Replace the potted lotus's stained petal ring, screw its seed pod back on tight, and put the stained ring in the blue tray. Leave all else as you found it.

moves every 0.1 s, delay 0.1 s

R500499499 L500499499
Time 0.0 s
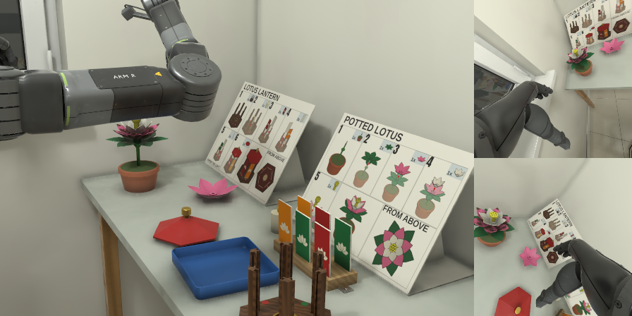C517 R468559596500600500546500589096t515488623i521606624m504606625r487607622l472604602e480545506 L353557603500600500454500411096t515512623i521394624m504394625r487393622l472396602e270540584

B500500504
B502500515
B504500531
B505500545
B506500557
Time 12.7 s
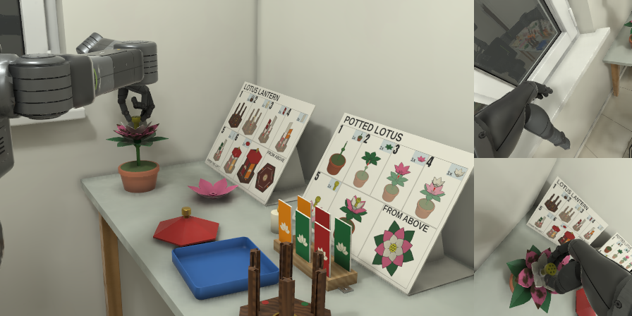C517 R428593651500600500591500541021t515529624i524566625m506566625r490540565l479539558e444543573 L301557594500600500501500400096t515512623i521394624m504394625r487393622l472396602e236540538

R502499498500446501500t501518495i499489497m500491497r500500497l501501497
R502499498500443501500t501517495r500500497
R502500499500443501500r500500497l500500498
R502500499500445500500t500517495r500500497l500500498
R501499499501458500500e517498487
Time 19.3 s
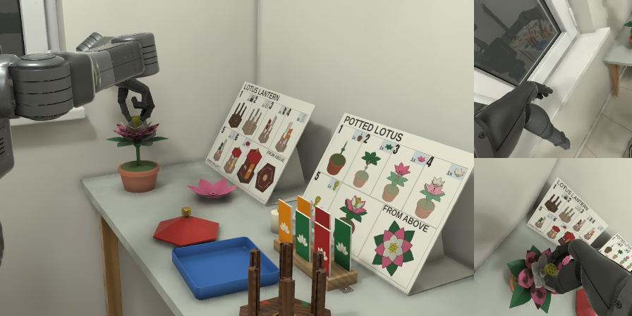C517 R428592651500600500591500540021t516529624i524565625m506565625r490540565l479539559e445539573 L301557594500600500501500400096t515512623i521394624m504394625r487393622l472396602e236540539

R502499498500446500500t501517495i499490497m499490496r500500497l501501498
R502499499500445501500t500517495l501501498
R502500499500446501500r500500497l501501498
R502499499500449501500m500491497r500500497l500500498
R502499499501461500500e516501487
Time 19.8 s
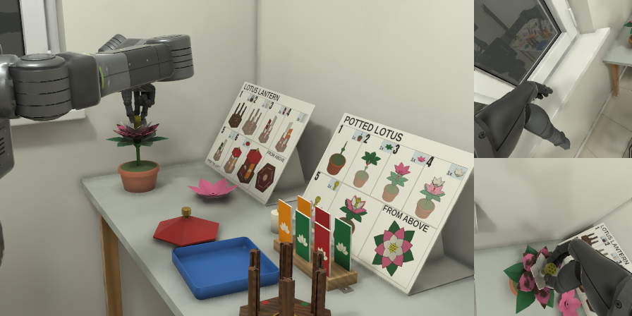C517 R428593651500600499526500597019t516530624i524565625m505564625r491540560l479540555e466539561 L301557594500600500501500400096t515512623i521394624m504394625r487393622l472396602e236540538

R502499499501476500500t500513496i498493498m500493497l500500499
R501499499500495500500t500504499i499498499m500498499r500500501
R501499499500511501500t500499500i500501500m500501500l500500501
R501499499500529500500t500499500m500501500
R500499499500544500500t500499500i500501500m500501500
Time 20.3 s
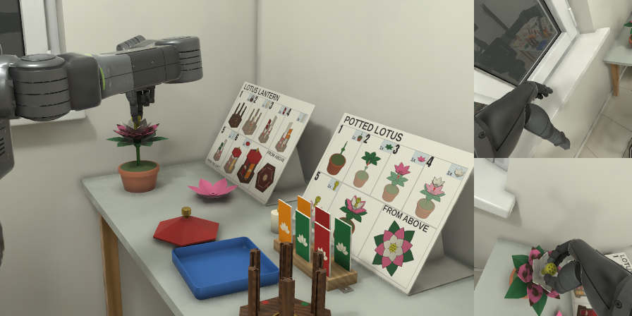C517 R428592651500600500495500600022t516529624i524566625m505566625r491540559l479540553e470539558 L301557594500600500501500400096t515512623i521394624m504394625r487393622l472396602e236541539

R499499499500552500500t500499500
R499498500500555500500
R499498500500556499500
R498498500500553499500t499498500i499499500m501499500r499500506l500499505
R498499499500542499500i499496500m501496500
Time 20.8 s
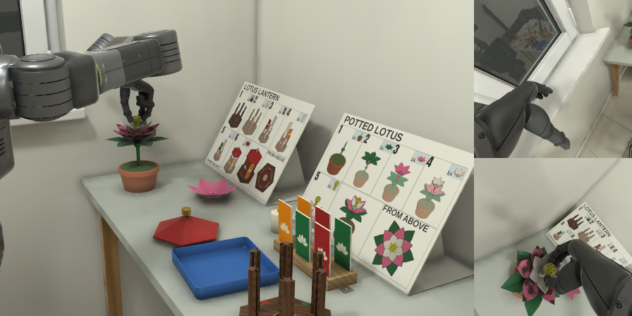C517 R428592651499600500573500568025t516527624i524567625m505567625r491540560l479540554e455537568 L301557594500600500501500400096t515512623i521394624m504394625r487393622l472396602e236541539

R499499499500527500500
R500499498499507500500i500496500m500501500
R500499498499491500500t500506499i500499499m500497498
R501500497500471500500t501513497i499496498m500493497r500501498l501501498
R501500498500455500500t502519495i498492498m499490497r500500497
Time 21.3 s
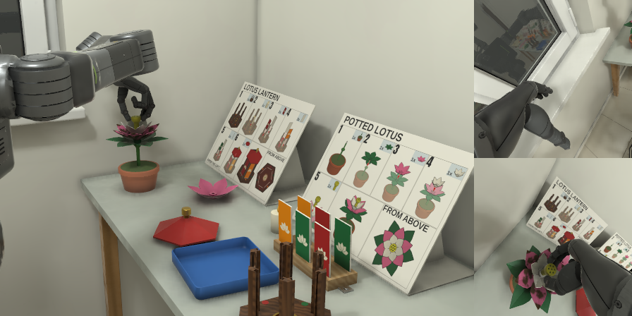C517 R428592652500600500592500539024t515526624i524565625m506566625r490540566l478539559e445538573 L301557594500600500501500400096t515512623i521394624m504394625r487393622l472396602e236540539

R502500498500447500500t501511497i499494498m499494498l501500497
R502500498500444501500t499512497i499493498m500493498r500500497l500500498
R502500498500446501500t499514496i499492498m500493497r500500497l500500498
R502500499500448500500t499515496i499491498m500492497l500500498
R501500499500458500500r500501497l501501498e516500487
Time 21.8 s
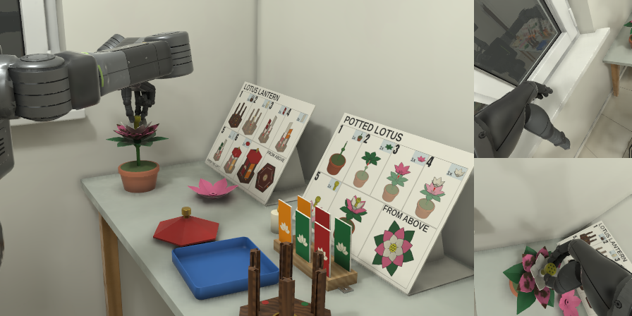C517 R428592651500600500529500596020t517530623i524565625m506564625r490540561l479540556e465538562 L301557594500600500501500400096t515512623i521394624m504394625r487393622l472396602e236541538

R502500499500472501500t499513496i499493498m500493497r500500498l500500498
R501499499500491501500t500505499i499497499m500497499r500500499l501500500
R501499499500507500500t500499500i500501500m500501500r500500502l500499501
R501499498500526500500t500499500i500501500m500501500r500500502
R500499498500542500500t500499500i500501500m500501500l500500501
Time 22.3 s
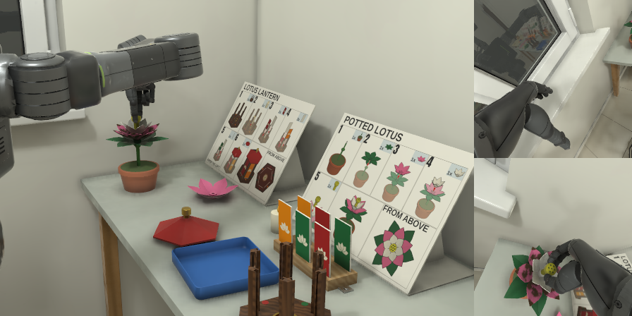C517 R428592651500600500493500600022t516529624i524566625m506565625r490540559l479540554e469538558 L301557594500600500501500400096t515512623i521394624m504394625r487393622l472396602e236540538

R499499499500551500500
R499499500500554500500
R499498500500555499500
R498498500500555499500t499498500r500500504l500499505
R498499499500545499500i500496500m500496500r500500505
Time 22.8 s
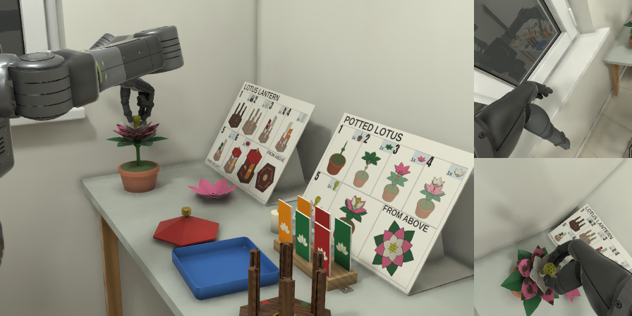C517 R428592651499600500570501571025t516527624i524567625m506566625r490540561l479540555e456535568 L301557594500600500501500400096t515512623i521394624m504394625r487393622l472396602e236540538

R499499499500531499500
R500499498500516500500i500496500m500501500
R500499498t500506499i499499499m500498499l501500499
Rt501513497i499496498m500495497r500500497l501500497
Rt501519494i498492497m500491496
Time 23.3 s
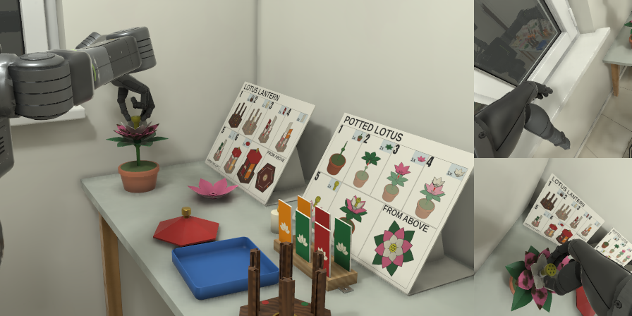C517 R428592652500600501595500530024t515526624i524565625m506566625r490540566l478539560e442537574 L301557594500600500501500400096t515512623i521394624m504394625r487393622l472396602e236540538

Rt501516496r500500497l501500497
R500499499500498500500t500510498i499494499m500494498r500500497l501501497
R500498498500492500500
R501499498500481500500r500500497l500500498
R501499498500465500500i499493498m500493498r500500497l500500498
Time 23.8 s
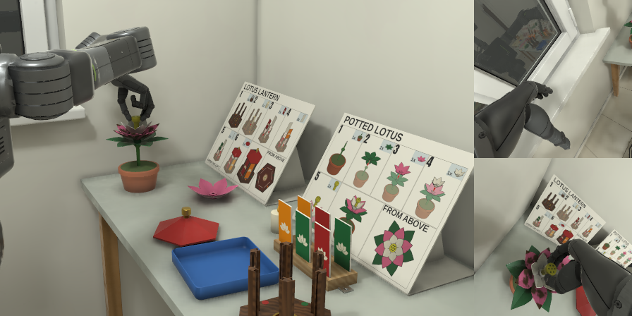C517 R428592651500600500594500534021t516530624i524565625m506565625r490540561l479540555e443536573 L301557594500600500501500400096t515512623i521394624m504394625r487393622l472396602e236540538

R502500498500453500500t500511497l500500498
R502500498500446501500t500510497r500501498l500501498
R502500498499445501500t500513496i499492498m500493497
R501500498500446500500t500515496m500492497r500501499l500501499
R501500498500450500500t500516495i499490497m499491496r499501499l500501499
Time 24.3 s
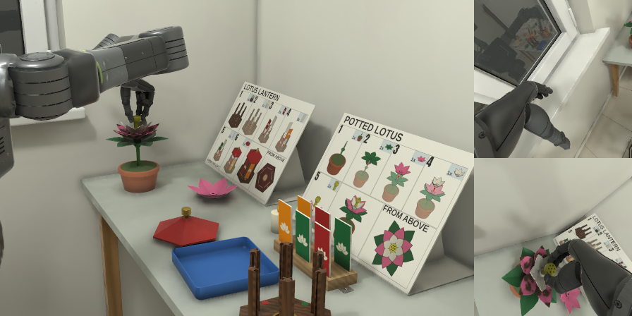C517 R428592651500600499541500591020t516530624i524565625m506565625r490541558l479540552e463536563 L301557594500600500501500400096t515512623i521394624m504394625r487393622l472396602e236540538

R501500499501462501500
R501500499501478501500t500511497i499493498m500494498r500501499
R501499499500496501500t500503500i499498500m501498500r501500500
R501499499500513500500t500499500i500501500m501501500l500499501
R500499498499531500500t500499500i500502500m500501500r500499501
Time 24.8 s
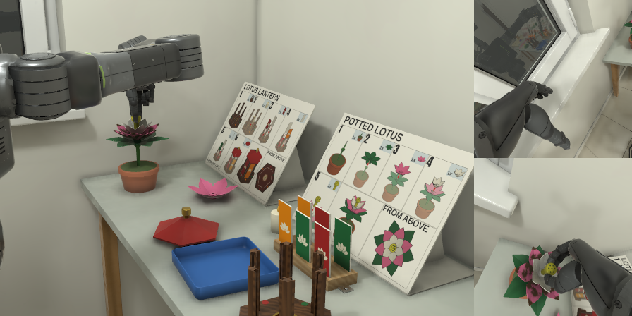C517 R428592651500600500489500599021t516530624i524565625m506565625r490542557l478541551e470538558 L301557594500600500501500400096t515512623i521394624m504394625r487393622l472396602e236540538

R500500498500545500500t500499500m500502500
R499499499500553500500t500499500
R499498500500555499500
R499498500500556499500
R498498500500553499500t499502500i499497500m500497500r500500509l501499507
